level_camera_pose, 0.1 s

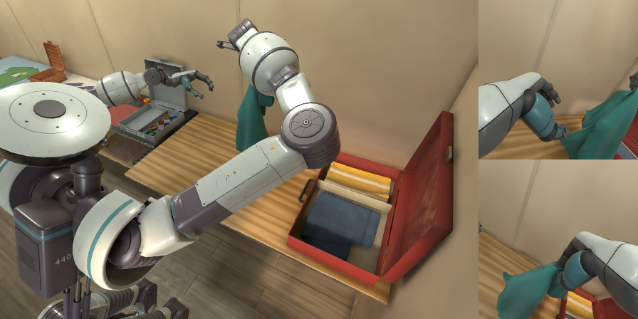R 53 487 995, 4 100 7, 51 -8 86, 0, tips 20 50 151, 25 71 154, 6 67 153. L -192 611 1174, 74 52 -43, -58 17 -80, 56, tips 21 -20 153, 30 -96 154, 6 -96 155. Base. Camera 1006, -3 67 74, 100 4 0
R513622499504600507551492586000t500500500i500500500m500500500 L452653543574552457442517420056t500500500i500500500m500500500 B500500500

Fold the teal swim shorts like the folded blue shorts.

R513621499504600507551492586000t505530486i504477490m501492496 Lm500499500
